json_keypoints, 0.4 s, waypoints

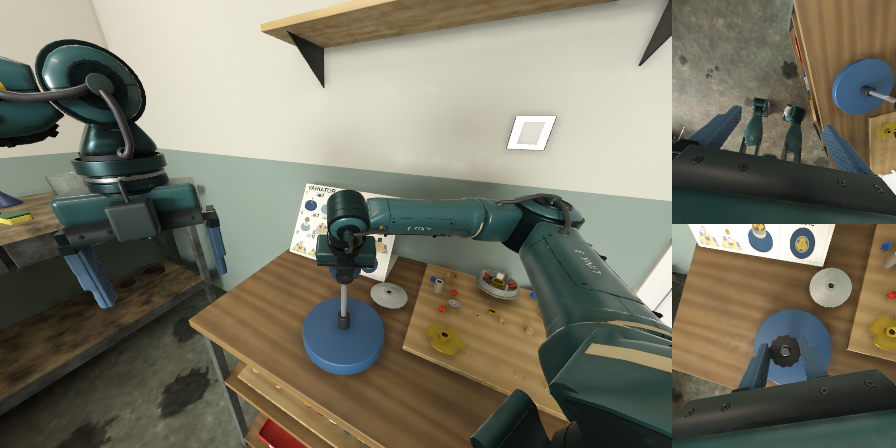R 461 -273 200, 40 -25 -88, -54 -84 -1, 39. L 416 24 333, 0 0 -100, 0 -100 0, 110. Base. Head -30 25. Camera 109 -46 516, 79 -45 -42, -50 -87 0
{"right": {"points": [412.8, -242.9, 305.4, 477.2, -248.3, 200.1, 445.4, -297.8, 199.7]}, "left": {"points": [415.9, 23.6, 452.6, 415.9, -41.4, 332.6, 415.9, 88.6, 332.6]}, "base": [0.0, 0.0, 0.000], "head": [-0.524, 0.435]}

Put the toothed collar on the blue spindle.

{"right": {"points": [413.3, -243.8, 254.3, 474.6, -253.9, 149.0, 448.8, -294.0, 148.6]}, "base": [-0.1, 0.2, 0.000], "head": [-0.523, 0.435]}
